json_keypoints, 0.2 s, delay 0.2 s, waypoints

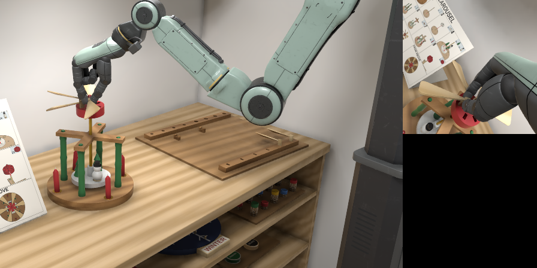R 565 339 271, 10 1 -99, 72 69 8, 0, tips 18 46 147, 23 64 150, 8 54 76, -13 52 67. Base. Camera -594 1101 726, 66 -66 -36, -69 -72 7
{"arm": {"points": [553.1, 337.1, 390.6, 558.2, 331.7, 270.5, 572.7, 345.5, 272.1], "thumb": [17.9, 46.3, 147.2], "index": [23.2, 64.0, 149.6], "middle": [8.0, 53.9, 76.1], "ring": [-13.3, 52.0, 67.3]}, "base": [0.0, 0.0, 0.000]}

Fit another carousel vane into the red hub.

{"arm": {"points": [555.4, 338.3, 373.6, 559.7, 331.7, 253.5, 574.1, 345.5, 254.9], "thumb": [23.9, 69.3, 138.2], "index": [27.0, 39.9, 138.7], "middle": [8.0, 53.9, 76.0], "ring": [-13.3, 51.1, 67.2]}, "base": [0.4, 0.0, 0.000]}
